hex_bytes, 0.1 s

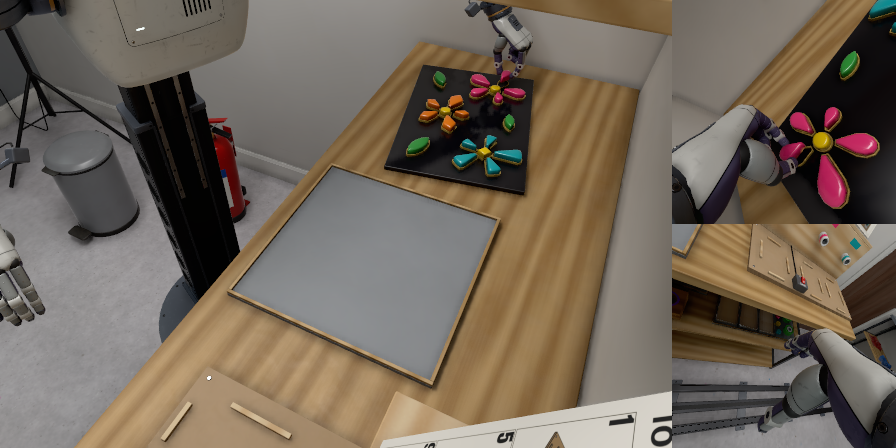R -509 639 476, 0 100 0, 60 0 -80, 96, tips 15 -12 123, 21 106 124, 4 106 125, -13 107 122, -28 104 102. L 429 672 1169, 0 100 0, -78 0 63, 8, tips 16 -32 124, 16 -65 125, 7 -45 63, -10 -43 56, -22 -42 51. Base. Camera 724, -1 73 69, 100 2 0

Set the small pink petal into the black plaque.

80080080080080080000080080080080080080080080080080080080080080080080E8068487E88277F7FFF800800800800800800800800800800800800800800800800800800
